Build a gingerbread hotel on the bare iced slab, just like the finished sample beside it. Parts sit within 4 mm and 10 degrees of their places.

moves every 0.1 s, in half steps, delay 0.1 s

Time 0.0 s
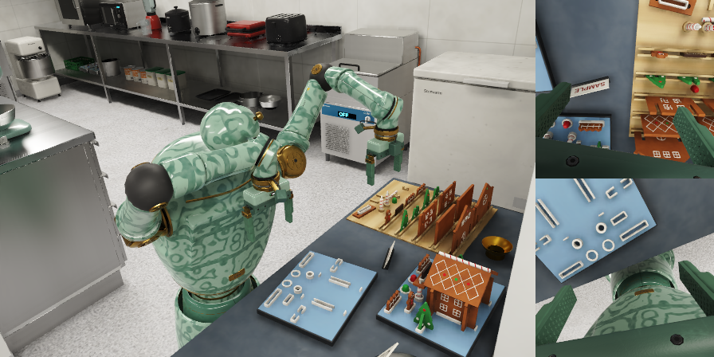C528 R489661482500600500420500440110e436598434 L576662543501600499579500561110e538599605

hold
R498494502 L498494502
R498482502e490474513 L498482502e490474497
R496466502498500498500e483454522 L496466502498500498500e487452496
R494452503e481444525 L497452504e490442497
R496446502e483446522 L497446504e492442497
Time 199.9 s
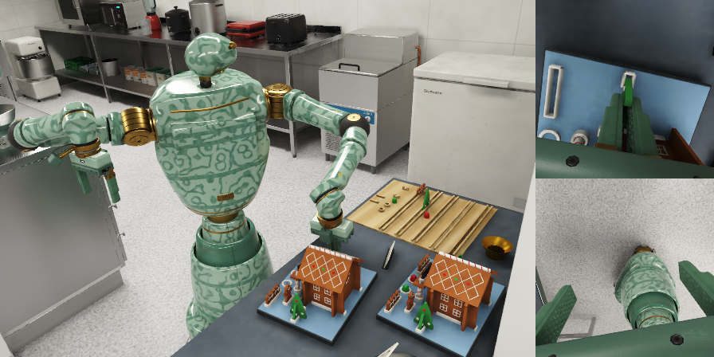C528 R377641507500600500416500554110e317605543 L533702505510598514583499445006e556628561

hold
hold
hold
L501500502
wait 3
L500500500
L500506500
L500510500
L502510499
L502508499
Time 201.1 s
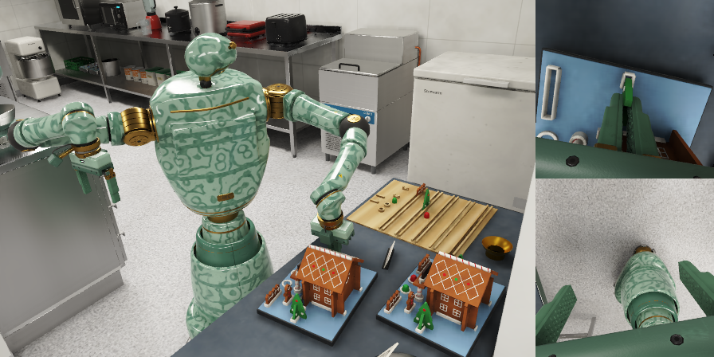C528 R377641507500600500416500554110e317605543 L534703505510598514583499445006e556629561

L500510500
L500510500
L500510500
L500510500
L498510501e497500499
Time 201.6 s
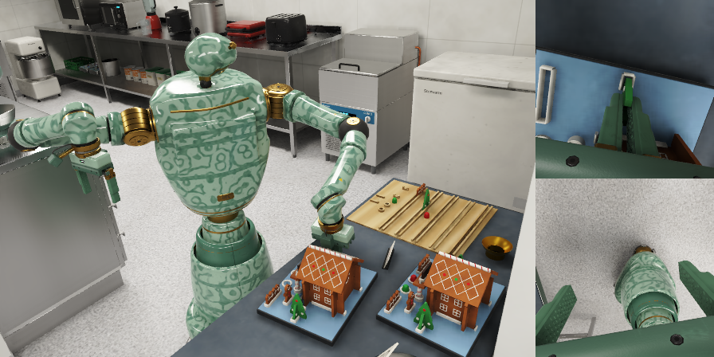C528 R377641507500600500416500554110e317605543 L534706505510598514583499445006e555631561

L500500500500500500500
L501496502
hold
hold
hold
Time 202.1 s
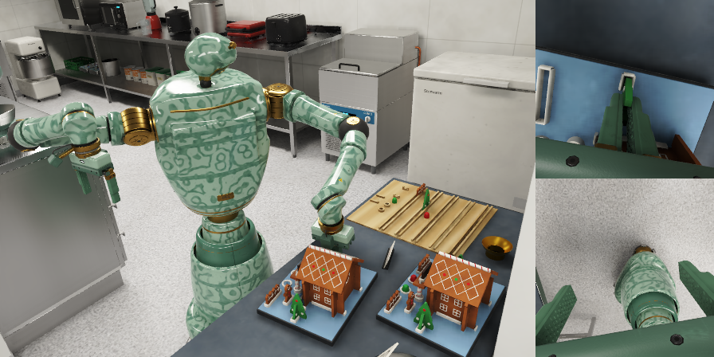C528 R377641507500600500416500554110e317605543 L534706505510599514583499445006e555631561

hold
hold
hold
L498500501
L498502501
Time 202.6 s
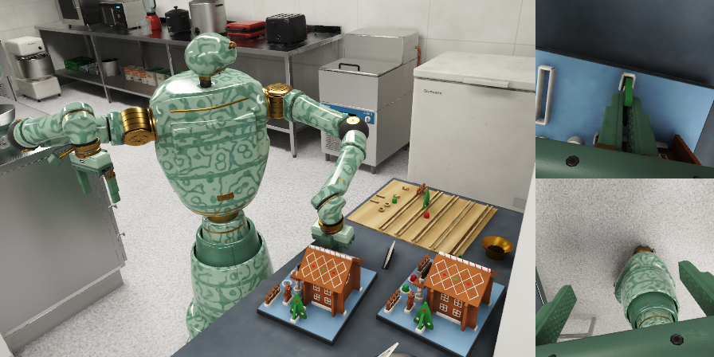C528 R377641507500600500416500554110e317605543 L534706505510599514583499445006e555630561

L498504501
L500508500
L501510502
L500498500
hold
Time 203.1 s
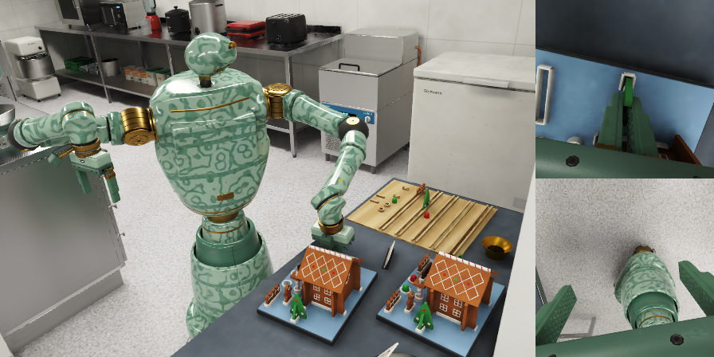C528 R377641507501600500416500554110e317605543 L534707505510599513583499445006e555631561

hold
hold
hold
hold
L499498503
L499486503
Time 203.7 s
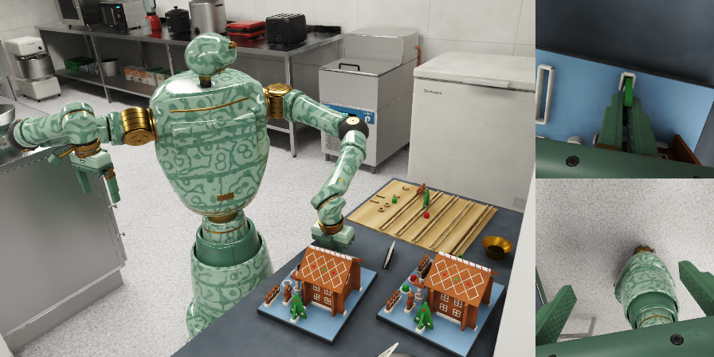C528 R377641507500600500416500554110e317605543 L534706505510599514583499445006e555631561

L501474502
L500478500
L500492500
hold
hold
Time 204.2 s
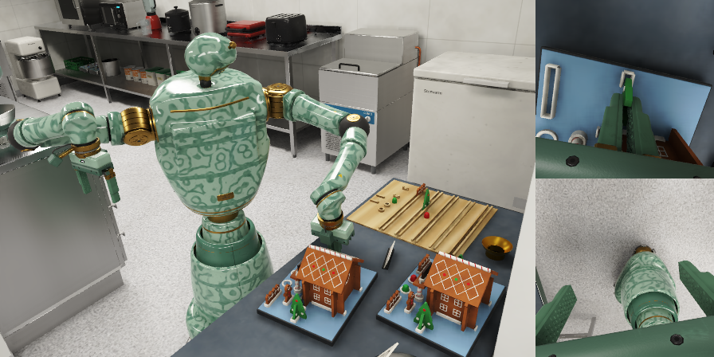C528 R377641507500600500416500554110e317605543 L534703505510599514583499445006e556629561

hold
L501502502
L501506502501500502500
L501510502
L501510502
L501508502
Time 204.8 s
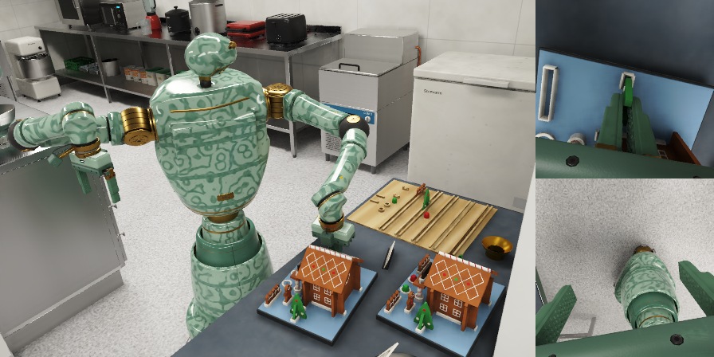C528 R377641507500600500416500554110e317605543 L534705505509599514583500445006e556630561

L498508501
L498508501
L500508500
L501508502
L501510502
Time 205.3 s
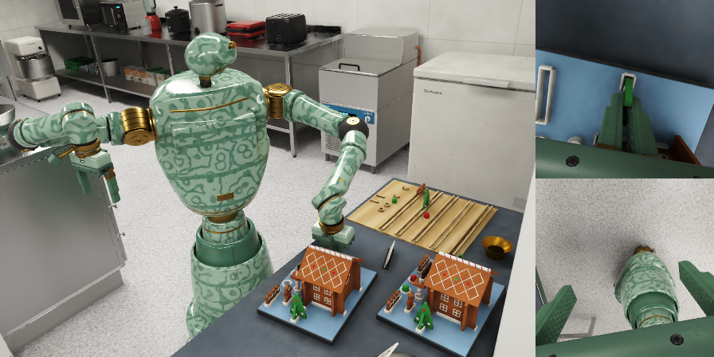C528 R377641507501600500416500554110e317605543 L534706505509599514583500445006e555631561

L500498500
hold
hold
hold
L499498503500500500500
L501500502
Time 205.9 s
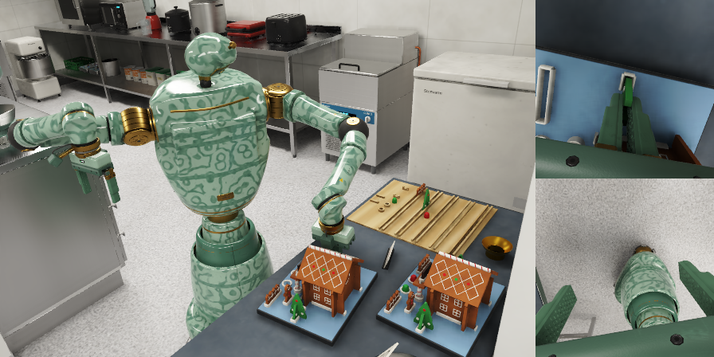C528 R377641507500600500416500554110e317605543 L534706505509599514583500445006e555631561

hold
hold
hold
L499502503
L499506503
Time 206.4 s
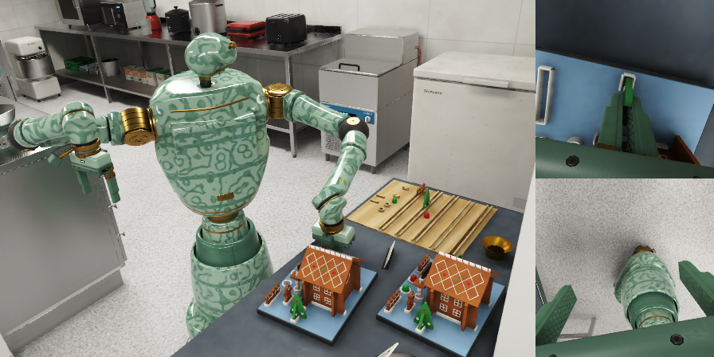C528 R377641507500600500416500554110e317605543 L534706505509599514583500445006e555631561

L501508502
L501508502
L500498500
hold
hold
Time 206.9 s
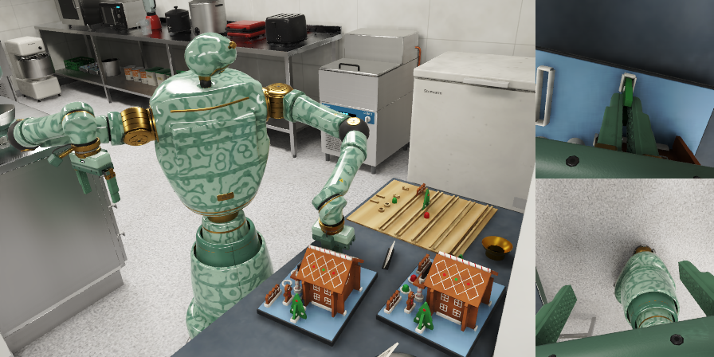C528 R377641507500600500416500554110e317605543 L534707505509599513583500445006e556631562

hold
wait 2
L499492503
L499484503
L501480502
L502482499
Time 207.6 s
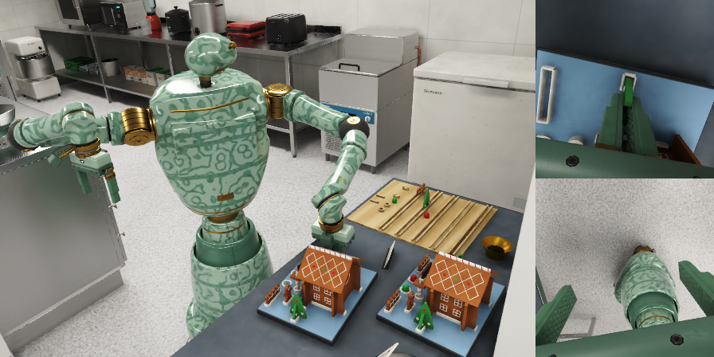C528 R377641507500600500416500554110e317605543 L534705505509599514583500445006e556630562

hold
L500496500
hold
hold
L499502503
L499506503
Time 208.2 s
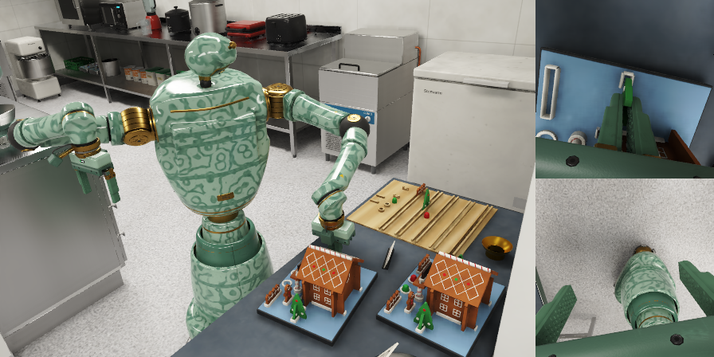C528 R377641507500600500416500554110e317605543 L534703505509599514583500445006e556629562

L498510501
L500510500
L500510500
L500510500
L501510502
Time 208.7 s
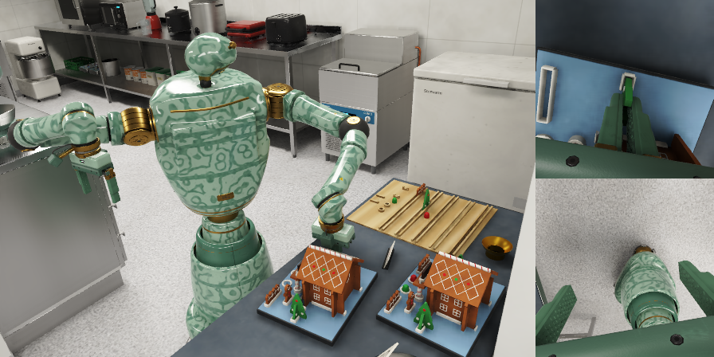C528 R377641507500600500416500554110e317605543 L534705505509599514583500445006e556630562

L501510502
L499510503
L500498500500500500500
L501496502
hold
